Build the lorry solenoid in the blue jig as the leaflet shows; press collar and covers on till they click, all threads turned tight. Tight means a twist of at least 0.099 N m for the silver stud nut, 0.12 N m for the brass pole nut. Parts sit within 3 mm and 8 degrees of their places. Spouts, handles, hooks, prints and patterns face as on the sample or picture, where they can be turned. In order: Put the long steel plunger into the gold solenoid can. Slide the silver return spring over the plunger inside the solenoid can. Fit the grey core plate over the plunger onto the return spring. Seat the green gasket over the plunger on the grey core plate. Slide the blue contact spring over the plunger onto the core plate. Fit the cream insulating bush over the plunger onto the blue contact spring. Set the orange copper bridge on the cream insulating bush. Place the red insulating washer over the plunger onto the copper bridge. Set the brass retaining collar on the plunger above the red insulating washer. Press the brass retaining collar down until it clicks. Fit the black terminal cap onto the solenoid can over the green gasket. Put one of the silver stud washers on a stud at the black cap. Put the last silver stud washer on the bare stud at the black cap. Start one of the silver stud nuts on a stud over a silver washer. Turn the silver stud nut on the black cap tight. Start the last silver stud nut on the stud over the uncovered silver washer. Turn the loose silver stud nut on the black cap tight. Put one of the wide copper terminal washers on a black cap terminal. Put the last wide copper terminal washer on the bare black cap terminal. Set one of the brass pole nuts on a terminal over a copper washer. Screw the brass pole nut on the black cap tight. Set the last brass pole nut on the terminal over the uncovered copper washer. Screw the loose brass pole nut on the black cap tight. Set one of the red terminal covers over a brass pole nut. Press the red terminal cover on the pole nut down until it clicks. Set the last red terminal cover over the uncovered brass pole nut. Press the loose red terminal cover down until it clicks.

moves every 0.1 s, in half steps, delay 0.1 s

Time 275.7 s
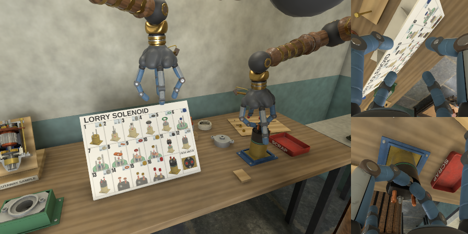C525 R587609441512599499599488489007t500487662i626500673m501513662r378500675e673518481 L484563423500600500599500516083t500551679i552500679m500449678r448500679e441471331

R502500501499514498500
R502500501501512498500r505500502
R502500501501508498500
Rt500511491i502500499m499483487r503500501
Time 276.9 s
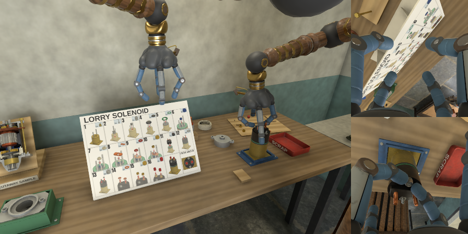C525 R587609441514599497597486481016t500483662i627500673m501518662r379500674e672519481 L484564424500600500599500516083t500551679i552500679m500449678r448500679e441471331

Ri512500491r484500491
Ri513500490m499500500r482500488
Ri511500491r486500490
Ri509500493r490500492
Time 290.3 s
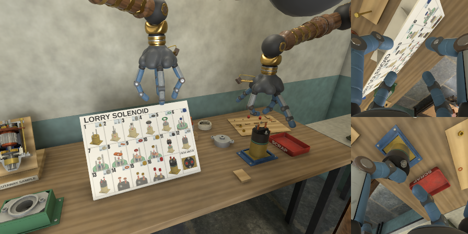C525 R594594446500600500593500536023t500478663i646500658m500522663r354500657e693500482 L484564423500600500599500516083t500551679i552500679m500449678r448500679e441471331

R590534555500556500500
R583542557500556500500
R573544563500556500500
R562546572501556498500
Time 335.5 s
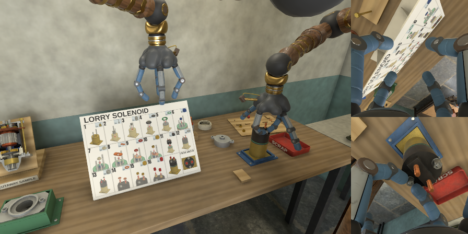C525 R592609428505600505579493562016t500482662i640500662m500518662r361500663e663503485 L484564424500600500599500516083t500551679i552500679m500449678r448500679e441471331

R502498499504478495500t500505500
R504498501500500500500t500505500m500501500
R504500499499508502500t500505500
R502500499497524503500t500502498i499500501m500495497r501500501
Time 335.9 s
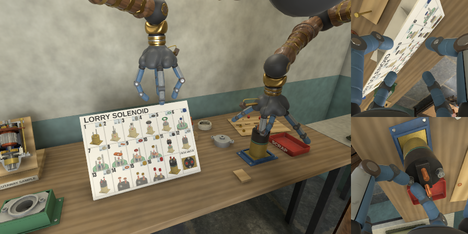C525 R592608428507599509566489575010t500487664i645500658m500517663r354500658e660502485 L484563424500600500599500516083t500551679i552500679m500449678r448500679e441471331

R502500501494544507500t500505495i494500505m500489494r507500506
R506500502492574514500t500506493i492500506m500486491
R506500502489598522500i492500506m500488492r508500506
R506500500493606525500t500507494i492500506r508500506
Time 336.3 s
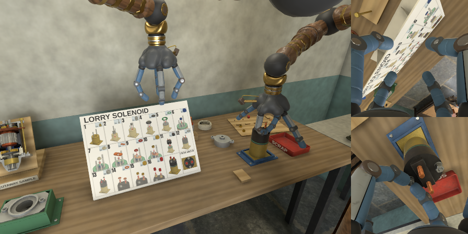C525 R592608427502600502591498541007t500488663i639500663m500514662r360500662e676512483 L484564424500600500599500516083t500551679i552500679m500449678r448500679e441471331

R505500497497602524500t500507495i494500504m500491494e598594456
R503500497499568516500t500503498i499500501m500497498r499500500
R502500499500522506500t500501500i504500497m500501500r495500496
R502502499501482496500t500499500m500502500
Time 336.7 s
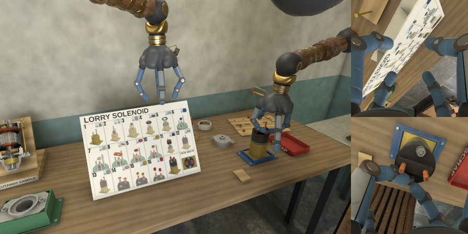C525 R592608427488599502597512481007t500487663i634500667m500514662r364500666e690525476 L484563423500600500599500516083t500551679i552500679m500449678r448500679e441471331

R501502498501456490500t500498500m500503500r497500497
R501502498503426484500t500497500m500503500r499500499
R501500498504402478500t500497500m500503500r499500499
R501498498509392476500t500497500
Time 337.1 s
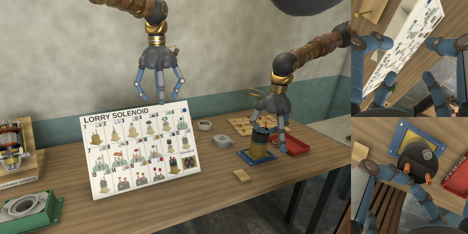C525 R592609427497600500597503523013t500484663i638500664m500517662r365500667e675511483 L484564424500600500599500516083t500551679i552500679m500449678r448500679e441471331

R501498496512394479500t500499500i508500494m500500501r488500490
R501498496510430486500m500496501e425454507
R502498499504474495500
R504500499501500498500m500498500
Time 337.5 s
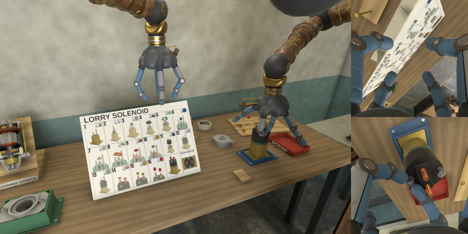C525 R591609427508599509565488575015t500483663i645500658m500517663r359500662e659500485 L484564423500600500599500516083t500551679i552500679m500449678r448500679e441471331

R504500499499508502500t500502499i499500500m500498498r497500497
R502500499496522505500t500505497i496500503m500495495r501500500
R502498499494542507500t500507495i493500506m500491492r505500504
R502498499492570514500i493500506m500490493r507500505
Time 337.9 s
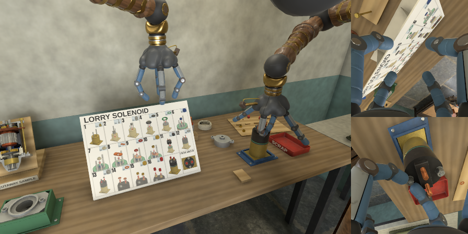C525 R592609428507600507573490567009t500486661i640500663m500515661r360500663e663503485 L484563424500600500599500516083t500551679i552500679m500449678r448500679e441471331

R504500499489594522500t500505496i494500505r506500504e612574480
R504500499492604527500t500505497i495500504r504500503
R505502497497604526500i496500503m501492495r499500499
R503502497499572518500t500502499i499500500m501497498r497500498
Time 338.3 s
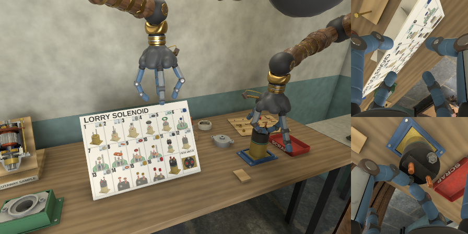C525 R592608428493600500600507504007t500486661i633500669m499513660r372500672e687521479 L484563424500600500599500516083t500551679i552500679m500449678r448500679e441471331

Rt500500499i503500498m500501500
R500502500501486496500t500499499m500502500
R500502500501458490500m500503500
R500500500503430484500
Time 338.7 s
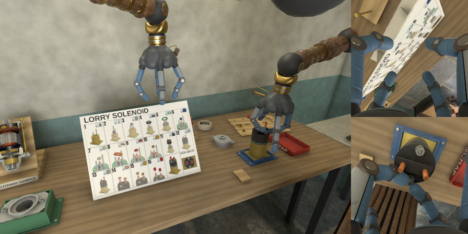C525 R592609427490599501599510491009t500486660i633500668m499514660r371500671e686520479 L484563423500600500599500516083t500551679i552500679m500449678r448500679e441472331

R501500498505406476500t500499500e403424534
R501498496509394476500
R501498496513392477500
R501498498511424484500m500499500
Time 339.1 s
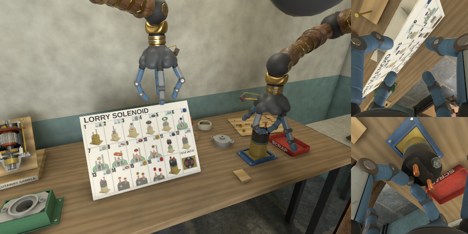C525 R592609427505600505581493558012t500484660i635500667m499516660r371500671e662503485 L484564424500600500599500516083t500551679i552500679m500449678r448500679e441471331

R502498499504468493500
hold
hold
hold
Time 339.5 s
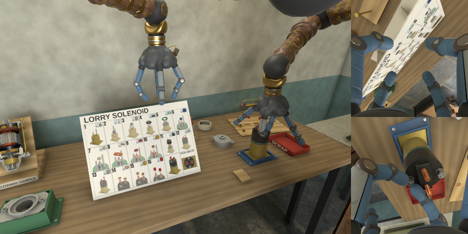C525 R592609428509599510564487576012t500484660i635500667m499516660r371500671e658500485 L484563424500600500599500516083t500551679i552500679m500449678r448500679e441471331

Rt500499501i505500496m500501501r491500494
Rt500501503i511500490m501499503r483500486
R501498498502502501500t500502502m501498502
Rt500503501m500497501r490500491
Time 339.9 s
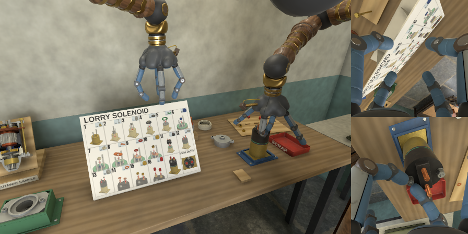C525 R592609428509599510564487576012t500484662i638500664m500516662r361500663e658500485 L484564424500600500599500516083t500551679i552500679m500449678r448500679e441471331

R502500499500504500500t500505500m500502500
R502500499498512501500t500505500
R502500501494530505500t500501499i506500495m500496498r500500501
R504500501493552510500t500503496i502500498m500490494r504500503
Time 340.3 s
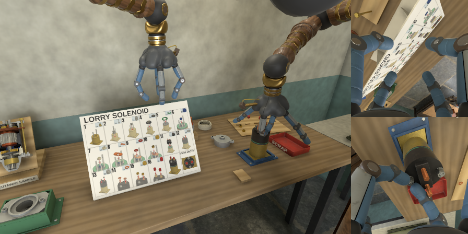C525 R591608427508599508570488571009t500488664i640500663m500517663r354500657e660502485 L484564424500600500599500516083t500551679i552500679m500449678r448500679e441471331

R506502502490580520500t500505494i497500502m500485491r508500506
R506500500490600526500i492500506m500488492r508500506e624582475
R507500498494606527500t500506495i492500506r508500506
R505500497499596525500t500505496i496500503m500493495r504500503
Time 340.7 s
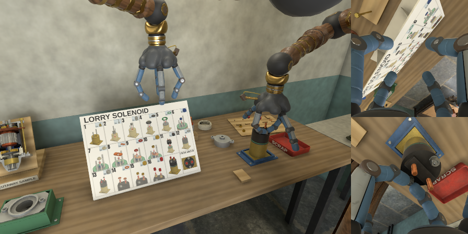C525 R592608428495600500599505516007t500487663i637500665m500513661r362500663e684517480 L484564424500600500599500516083t500551679i552500679m500449678r448500679e441471331

R501500496500554515500t500502499i502500498m500498499r499500499
R501502498501510504500t500499500i505500496m500501500r495500496
R501502498500474494500m500502500
R501502498499446487500t500498500m500503500
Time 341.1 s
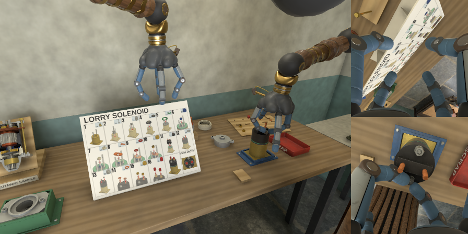C525 R592608428487599502598513485008t500486662i638500664m500514662r361500663e688522478 L484563423500600500599500516083t500551679i552500679m500449678r448500679e441472331

R500500500504418480500t500497500m500504500
R501500498507400475500t500497500e386416534
R501498496512392472500m500502500
R501498496513400477500t500503501i507500494m500498502r494500496
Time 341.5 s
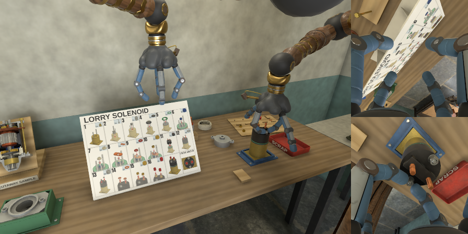C525 R592609428503600503588496548015t500483662i639500663m500518661r360500661e665504485 L484564424500600500599500516083t500551679i552500679m500449678r448500679e441471331

R501498498510442488500m500497501
R502498499503484497500t500505501m500496501
R504498499500504500500t500505500i502500498m501500500
R504500499498512501500t500505499
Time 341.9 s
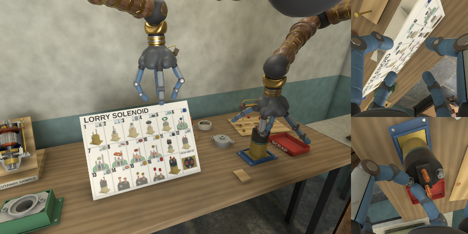C525 R592608428509599510564486575010t500487664i646500658m500516664r354500657e657499485 L484563423500600500599500516083t500551679i552500679m500449678r448500679e441471331

R502500501494528505500t500502497i499500501m500496497r501500501e535522500
R504500501493550510500t500504495i496500504m499490494r504500504
R506502502491578518500t500507493i493500506m499486490r508500507
R506500500488600526500i492500506m499488492r509500508
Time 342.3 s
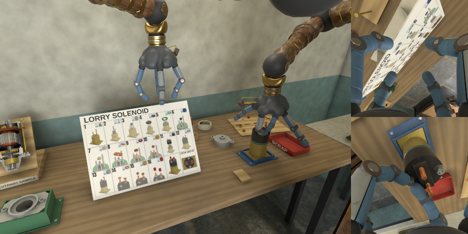C525 R592609427506600504584493554008t500488663i644500659m500515662r356500659e669507484 L484564423500600500599500516083t500551679i552500679m500449678r448500679e441471331

R506500500494606529500i492500506r508500507e627594464
R507500498498598529500t500506496i496500503m500492495
R503500497499560516500t500502499i502500499m500498499r499500499
R503502497501514504500t500500499i505500497m500501500r494500495
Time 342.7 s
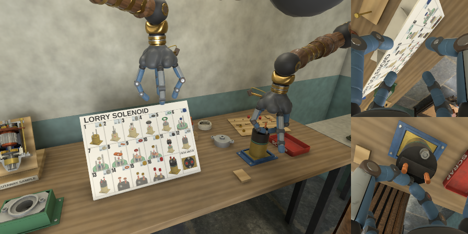C525 R592608428487599502598514484007t500487663i636500665m500514662r366500667e690524477 L484563424500600500599500516083t500551679i552500679m500449678r448500679e441471331

R501502498502476494500t500499500m500502500
R501502498500450487500t500498500m500503500r494500495
R501500498502422480500t500497500m500503500
R501500498506400473500t500497500i501500499m500503500
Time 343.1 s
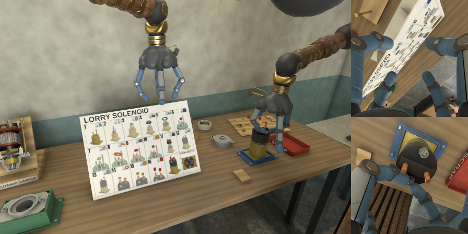C525 R591609428492600500599507507011t500485663i641500662m500516662r363500665e680514482 L484564424500600500599500516083t500551679i552500679m500449678r448500679e441472331

R501498498512392472500i499500500
R501498496515398477500t500503500i505500495m500498501r491500492e380432511
R501498496510438486500t500505500m500496501
Rt500505500i505500496
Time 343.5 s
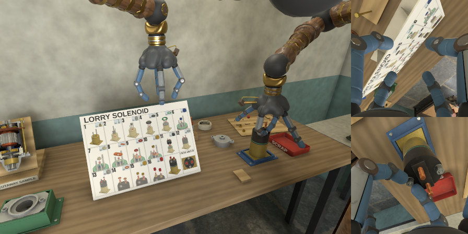C525 R592609427508599510567487573013t500485663i643500660m500517663r361500664e657500485 L484564424500600500599500516083t500551679i552500679m500449678r448500679e441471331

R504498499500502500500t500505500m500501500
R504500501498510501500t500501499m500498498
R504500501494526505500t500503497i497500503m500494496r498500498
R504500501493546510500t500506494i493500506m500489493r502500501
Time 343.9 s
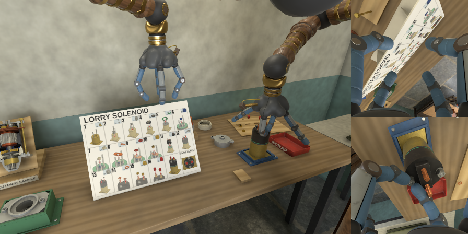C525 R592609427509599509568487572010t500487664i646500657m500517663r358500661e659501485 L484563424500600500599500516083t500551679i552500679m500449678r448500679e441471331

R504500501491576518500t500508493i493500506m500488492r506500504
R506500500488600526500i492500507m500489493r507500505
R506500500492606529500i492500506r505500503e628590466
R507500498498600529500t500506495i494500504m500492495r499500500
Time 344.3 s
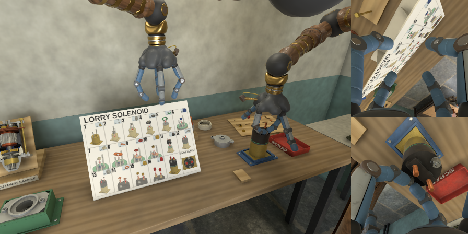C525 R592609428496600499598504519007t500487663i639500664m500514662r370500670e682515481 L484564424500600500599500516083t500551679i552500679m500449678r448500679e441471331

R505500497501564517500t500503498i501500499m500497498
R503502497501518504500t500499500i509500493m500501500r494500496
R501502498499478496500m500502500r497500498
R501502498500452487500t500498500i505500496m500503500r500500501
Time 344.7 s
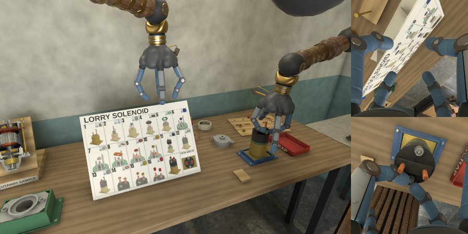C525 R591608427487599502598513484008t500487662i634500667m500514662r367500668e689521478 L484563423500600500599500516083t500551679i552500679m500449678r448500679e441472331

R502500499504424480500t500497500i504500497m500503500r500500499
R501500498507402475500t500497500m500503500r499500500e388416534
R501500498510392472500r498500499
R501498496514394475500t500499500m501500500
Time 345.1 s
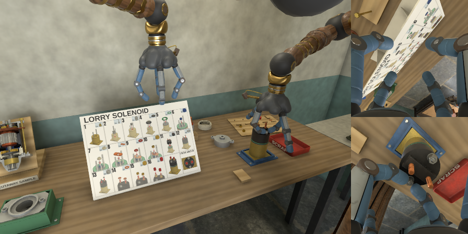C525 R592609428502600502590497544015t500483662i638500664m500518662r367500668e666504485 L484563424500600500599500516083t500551679i552500679m500449678r448500679e441471331

R501496498511432484500t500498500i504500497m500500501r495500497
R502498499506476495500i505500496r492500494
Ri505500495r492500494
Ri504500496r494500495
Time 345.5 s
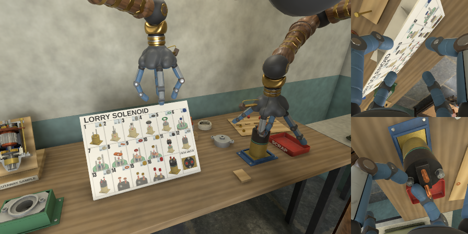C525 R592609428509599511564486576017t500482662i642500661m500518662r361500664e656498485 L484564423500600500599500516083t500551679i552500679m500449678r448500679e441471331

Ri503500497r495500495
hold
Rt500504500m500495500r496500496
R501498498
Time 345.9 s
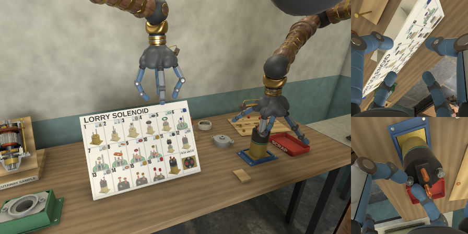C525 R592609428509599511564486575017t500481662i645500658m500518663r359500662e656498485 L484563424500600500599500516083t500551679i552500679m500449678r448500679e441471331

R501498498500502500500t500504500m500495500
R502498499498506501500t500505500m500500499
R502498499497516503500m500501499
R502500499494532507500t500499500m500498499r496500496
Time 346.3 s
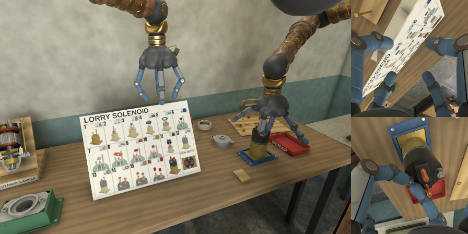C525 R592608428509599509567487573009t500487663i645500658m500516663r358500661e657499485 L484563424500600500599500516083t500551679i552500679m500449678r448500679e441471331

R504500501492556512500t500504496i498500502m500489494r498500498e574546496
R506500502489586522500t500509491i493500506m500480486r501500501
R506500500490602528500t500514488m500475480r504500504
R505500497494606529500t500514488i492500506m500477481r507500505
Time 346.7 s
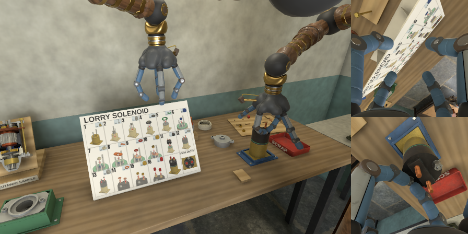C525 R592608428499600501595501531007t500487662i642500661m499514662r360500663e679512482 L484564424500600500599500516083t500551679i552500679m500449678r448500679e441471331

R504500495497588524500t500509493i498500502m501486490r503500503
R501500496501546513500t500502499i503500497m501498499r497500498
R499500496502502501500t500499500i505500496m500501500r497500498
R499502498500468492500t500498500m500502500r497500498
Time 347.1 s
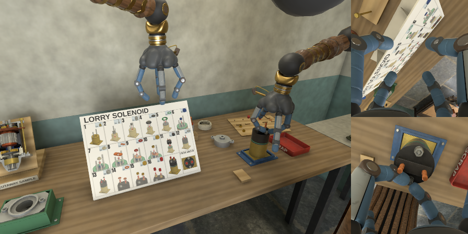C525 R592608428486599502597514481007t500487662i640500663m500513662r362500665e689522478 L484563423500600500599500516083t500551679i552500679m500449678r448500679e441471331

R500502500501440484500t500497500i505500496m500503500r498500499
R500500500503414476500t500496500m500503500
R501500498508396473500t500497500m500503500e381418530
R499498496514390475500i502500498m500503500
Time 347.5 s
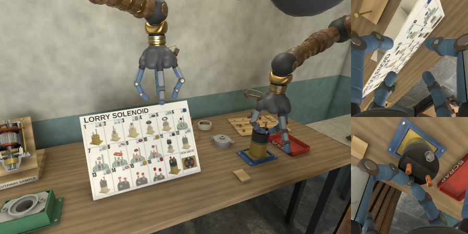C525 R591609428500600501595500532014t500483662i642500661m499517663r361500664e670507484 L484564424500600500599500516083t500551679i552500679m500449678r448500679e441471331

R501498496514408479500t500504501i503500497m501501501r493500494
R503498497508452488500t500504501
R502498499501490496500t500504500m501500500
R504498501499504502500t500505500
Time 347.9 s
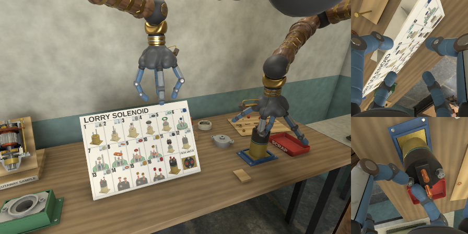C525 R591609427509599511564486575013t500486663i645500658m500518663r356500659e655498485 L484564423500600500599500516083t500551679i552500679m500449678r448500679e441471331

R504500501497514503500t500505500
R502500499494532507500t500501499m500498499
R504500501492556512500t500504495i496500503m500491495r502500502
R506500502490584520500t500509491i492500506m500484488r505500504
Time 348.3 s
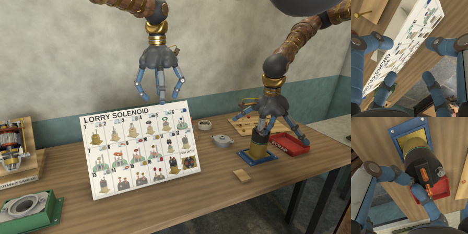C525 R591608427507600506577491563010t500488663i646500658m500518662r354500658e663502485 L484564423500600500599500516083t500551679i552500679m500449678r448500679e441471331

R508500502488602526500t500514487i492500506m500478482r509500507
R506500500494606529500t500514488i492500506m500480484r508500507e625594463
R506498495499592527500t500509492i497500503m501487490r503500502
R504500495500550515500t500502498i502500498m501497498r497500497
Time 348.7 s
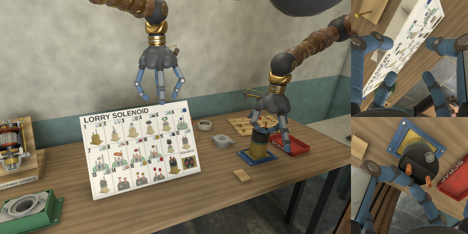C525 R591608428490599501599510495007t500488662i637500665m499515661r363500665e688521478 L484563424500600500599500516083t500551679i552500679m500449678r448500679e441471331

R503500497499506502500t500499500i505500496m501501500r495500496
R501500498500470492500t500498500m500503501r495500496
R501500498500444485500t500498500m500504501
R501500498504418478500t500498500
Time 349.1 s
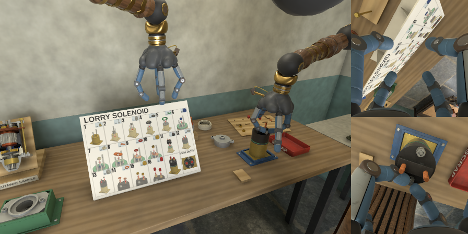C525 R591608427490599501599510497010t500487662i640500662m500516661r358500661e684516481 L484564424500600500599500516083t500551679i552500679m500449678r448500679e441471331

R501500498508398473500t500498500
R501500496512390472500m500499500e365420519
R501498496513404477500t500499501i505500496m500498502r496500497
R501498496508448488500m500497502
